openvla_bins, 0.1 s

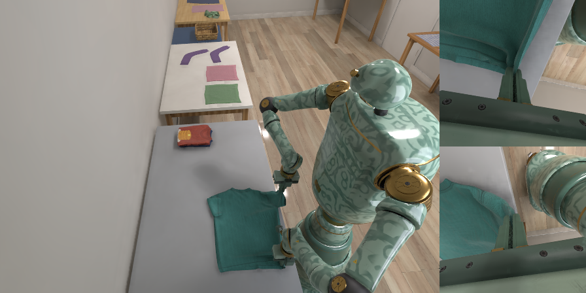R 303 210 1257, -4 72 69, 100 -1 7, 3. L 264 483 1072, 0 72 70, 100 -3 4, 2. Base. Camera 1135, -4 -71 -70

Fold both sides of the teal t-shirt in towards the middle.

120 124 124 128 128 128 2 127 127 127 128 130 126 0 128 128 128
